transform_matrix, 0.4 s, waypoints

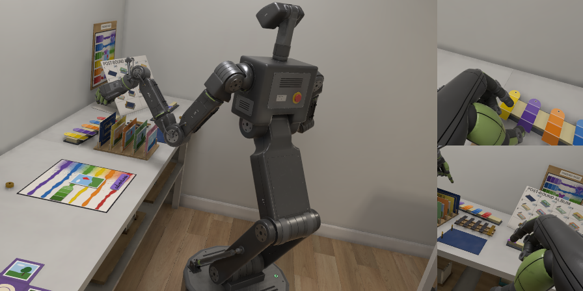R 441 -120 223, -1 58 -82, 64 63 44, 50, tips 15 2 124, 15 91 125, 6 44 74, -10 40 66, -21 39 60. L 482 529 188, 56 -3 -83, -4 -100 1, 19, tips 15 -23 124, 15 -70 125, 6 -43 75, -10 -40 66, -21 -39 59. Base. Camera -1189 1167 727, 74 -57 -36, -56 -82 16
right matrix: -0.768 0.640 -0.014 0.441 0.517 0.633 0.577 -0.120 0.378 0.436 -0.817 0.223; gripper: 0.050; thumb: 0.015 0.002 0.124; index: 0.015 0.091 0.125; middle: 0.006 0.044 0.074; ring: -0.010 0.040 0.066; little: -0.021 0.039 0.060
left matrix: 0.830 -0.037 0.557 0.482 -0.027 -0.999 -0.027 0.529 0.557 0.007 -0.830 0.188; gripper: 0.019; thumb: 0.015 -0.023 0.124; index: 0.015 -0.070 0.125; middle: 0.006 -0.043 0.075; ring: -0.010 -0.040 0.066; little: -0.021 -0.039 0.059
base: 0.000 0.000 0.000

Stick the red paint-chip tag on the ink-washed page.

right matrix: -0.769 0.639 -0.013 0.439 0.517 0.634 0.575 -0.120 0.376 0.435 -0.818 0.224; thumb: 0.015 0.003 0.125; index: 0.015 0.092 0.126; middle: 0.006 0.044 0.073; ring: -0.010 0.041 0.066
left matrix: 0.829 -0.037 0.558 0.480 -0.026 -0.999 -0.028 0.529 0.559 0.009 -0.829 0.189; index: 0.015 -0.071 0.125; middle: 0.006 -0.043 0.074; ring: -0.010 -0.041 0.066
base: 0.067 -0.058 -0.035
